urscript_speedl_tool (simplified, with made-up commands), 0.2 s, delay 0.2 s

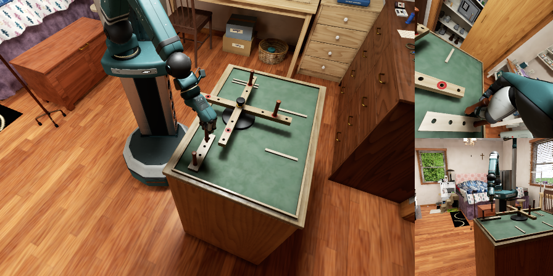R -9 608 504, -1 100 -2, 65 0 -76, 3, tips 15 33 124, 16 60 125, 7 43 67. Base. Camera 767, -1 79 61, 100 1 0

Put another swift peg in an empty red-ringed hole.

speedl(in_tool([0.161, 0.027, -0.005, 0.00, 0.01, -0.27]), a=5)
rq_move(255)
set_thumb([0.000, 0.000, 0.000])
set_index([0.000, 0.000, 0.000])
set_middle([0.000, 0.000, 0.000])
set_base([0.000, 0.000, 0.00])
